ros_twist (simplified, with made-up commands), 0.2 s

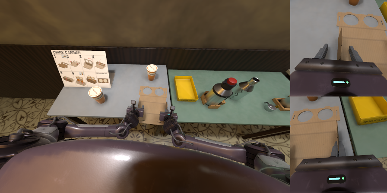R 452 -107 28, 77 1 -64, 2 -100 0, 1. L 455 111 35, 77 1 -64, 1 -100 0, 68. Base. Camera 123 10 708, 53 7 -84, 13 -99 0

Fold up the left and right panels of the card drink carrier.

right_twist: {linear: {x: 0.000, y: 0.000, z: 0.000}, angular: {x: 0.00, y: 0.00, z: 0.00}}
right_gripper: {position: 0.000}
left_twist: {linear: {x: -0.036, y: 0.008, z: -0.029}, angular: {x: 0.00, y: 0.02, z: 0.04}}
left_gripper: {position: 0.028}
cmd_vel: {linear: {x: 0.000, y: 0.000}, angular: {z: 0.00}}
